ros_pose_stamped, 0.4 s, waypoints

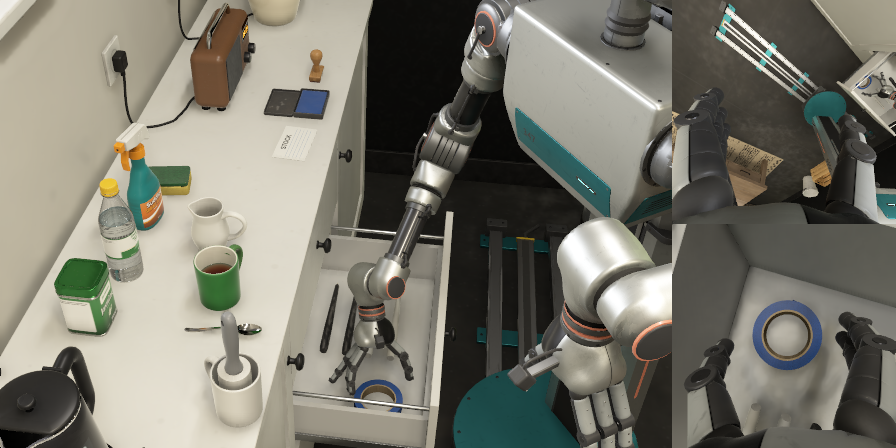R 345 -199 79, 11 49 -87, 97 -23 0, 121, tips 0 -70 145, 23 68 147, 0 69 147, -23 102 129. L 477 465 813, 0 0 -100, 0 -100 0, 126, tips 0 76 145, 23 -74 147, 0 -74 147, -23 -74 147. Base. Camera 979 910 1625, -33 -69 -65, -90 43 0
right_pose: {position: {x: 0.3446, y: -0.1993, z: 0.0792}, orientation: {x: -0.756, y: -0.601, z: -0.201, w: 0.162}}
right_gripper: {position: 0.1209}
right_thumb: {thumb_x: 0.0000, thumb_y: -0.0701, thumb_z: 0.1448}
right_index: {index_x: 0.0230, index_y: 0.0684, index_z: 0.1467}
right_middle: {middle_x: 0.0000, middle_y: 0.0685, middle_z: 0.1468}
right_ring: {ring_x: -0.0230, ring_y: 0.1025, ring_z: 0.1293}
left_pose: {position: {x: 0.4774, y: 0.4647, z: 0.8131}, orientation: {x: -1.000, y: 0.000, z: 0.000, w: 0.000}}
left_gripper: {position: 0.1261}
left_thumb: {thumb_x: 0.0000, thumb_y: 0.0757, thumb_z: 0.1449}
left_index: {index_x: 0.0230, index_y: -0.0741, index_z: 0.1465}
left_middle: {middle_x: 0.0000, middle_y: -0.0741, middle_z: 0.1465}
left_ring: {ring_x: -0.0230, ring_y: -0.0741, ring_z: 0.1465}
base: {forward: 0.0000, left: 0.0000, turn_left: 0.000}

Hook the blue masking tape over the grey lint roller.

right_pose: {position: {x: 0.3443, y: -0.2004, z: 0.0185}, orientation: {x: -0.756, y: -0.601, z: -0.201, w: 0.162}}
right_gripper: {position: 0.1207}
right_thumb: {thumb_x: 0.0000, thumb_y: -0.0692, thumb_z: 0.1447}
right_index: {index_x: 0.0230, index_y: 0.0684, index_z: 0.1460}
right_middle: {middle_x: 0.0000, middle_y: 0.0680, middle_z: 0.1461}
right_ring: {ring_x: -0.0230, ring_y: 0.1029, ring_z: 0.1292}
left_pose: {position: {x: 0.4775, y: 0.4647, z: 0.8130}, orientation: {x: -1.000, y: 0.000, z: 0.000, w: 0.000}}
